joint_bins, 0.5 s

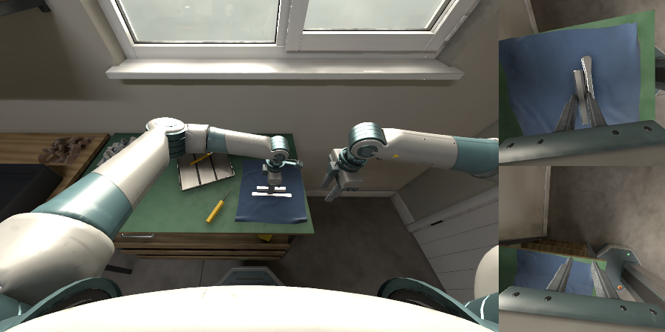R joints 76 61 -89 134 -103 87 -16, 432 -288 142, 0 0 -100, -100 1 0, 46. L joints 74 4 -101 91 73 -78 -2, 514 -97 25, 0 0 -100, -100 4 0, 23. Torso joints 770. Base. Head 0 52. Camera 131 -2 688, 61 0 -79, 0 -100 0

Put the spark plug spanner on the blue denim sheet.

128 128 128 128 128 128 128 92 132 129 131 132 131 125 128 77 128 128 128 128 128 128
